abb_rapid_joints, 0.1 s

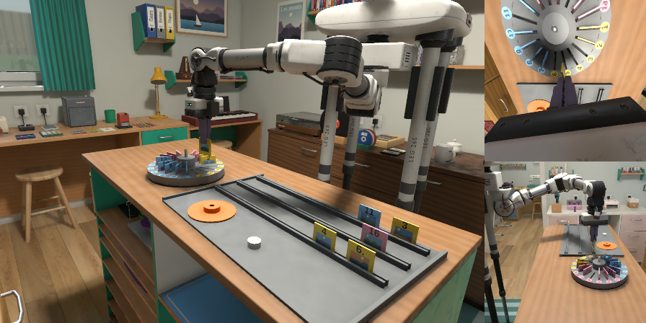R joints -14 108 90 97 72 88 8, 660 -306 131, 0 0 -100, -100 1 0, 2. Torso joints 625. Base. Camera 1288 346 336, -74 -60 -29, -63 77 2
MoveAbsJ [-14.0,108.2,90.0,96.9,71.9,87.5,7.7], vmax, fine, tool0;
g_MoveTo 1.8;
Set_torso [624.5];
Set_base [0.0,0.0,0.0];

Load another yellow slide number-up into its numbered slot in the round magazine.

MoveAbsJ [-11.9,106.2,92.5,96.6,74.2,85.2,6.6], vmax, fine, tool0;
g_MoveTo 0.0;
Set_base [-0.1,0.1,0.0];
